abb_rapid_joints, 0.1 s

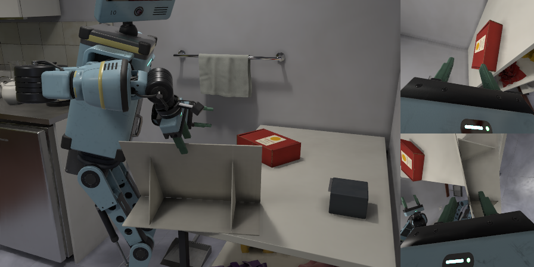R joints 91 119 -75 122 120 -69 12, 272 -485 268, 28 38 -88, -16 -89 -44, 51. L joints 43 21 -85 131 -54 -96 -17, 371 39 186, 99 -4 -13, -13 -4 -99, 60. Torso joints 478. Base. Camera 291 -1506 641, 2 95 -32, 100 -3 -3
T_ROB_R: MoveAbsJ [90.6,119.0,-74.8,122.4,119.8,-69.4,12.4], vmax, fine, tool0;
T_ROB_R: g_MoveTo 51.0;
T_ROB_L: MoveAbsJ [42.8,21.3,-84.8,131.4,-54.1,-95.7,-17.0], vmax, fine, tool0;
T_ROB_L: g_MoveTo 60.1;
Set_torso [478.5];
Set_base [0.0,0.0,0.0];

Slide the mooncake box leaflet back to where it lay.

T_ROB_R: MoveAbsJ [91.4,118.2,-77.7,123.2,118.0,-67.4,13.0], vmax, fine, tool0;
T_ROB_R: g_MoveTo 47.0;
T_ROB_L: MoveAbsJ [42.7,21.3,-84.9,131.3,-54.2,-95.6,-16.9], vmax, fine, tool0;
Set_base [0.1,0.0,0.0];
